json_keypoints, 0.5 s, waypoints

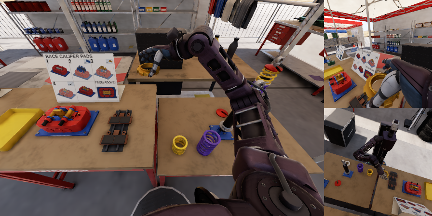R 522 -82 1175, 1 73 -69, 99 10 12, 81, tips 6 -4 104, 21 112 91, 3 104 102, -13 93 99, -32 81 88. Base. Head -17 48. Camera 128 -23 1374, 64 -20 -74, -29 -96 0
{"arm": {"points": [520.5, -169.4, 1257.4, 472.4, -87.1, 1168.7, 571.7, -77.1, 1181.2], "thumb": [6.1, -3.8, 103.8], "index": [20.5, 112.0, 90.6], "middle": [3.2, 103.6, 102.3], "ring": [-13.2, 92.8, 99.3], "little": [-31.6, 81.4, 88.4]}, "base": [0.0, 0.0, 0.000], "head": [-0.299, 0.831]}

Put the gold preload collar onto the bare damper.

{"arm": {"points": [519.9, -170.9, 1257.8, 471.9, -88.6, 1169.1, 571.2, -78.6, 1181.7], "thumb": [-1.0, 26.0, 103.5], "index": [20.4, 111.3, 90.9], "middle": [3.3, 103.3, 102.0], "ring": [-10.5, 77.0, 102.1], "little": [-28.1, 71.3, 91.3]}, "base": [-31.8, -110.2, -0.010]}
